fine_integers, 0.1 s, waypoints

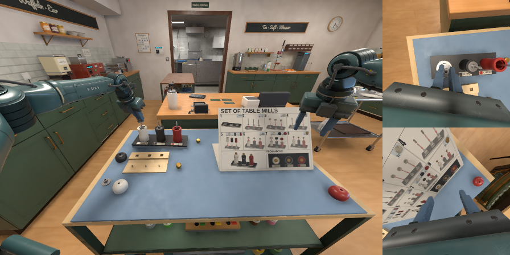R 578 -303 1079, 16 -6 -98, -37 -93 0, 62. L 642 406 1017, 38 -3 -92, -10 -100 -1, 13. Base. Camera 117 19 1310, 84 18 -51, 21 -98 0
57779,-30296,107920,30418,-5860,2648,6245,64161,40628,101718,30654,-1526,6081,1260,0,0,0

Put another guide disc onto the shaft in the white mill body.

57826,-30297,108014,30415,-5859,2650,6246,64161,40628,99718,30567,-1467,5982,0,50,-4,4
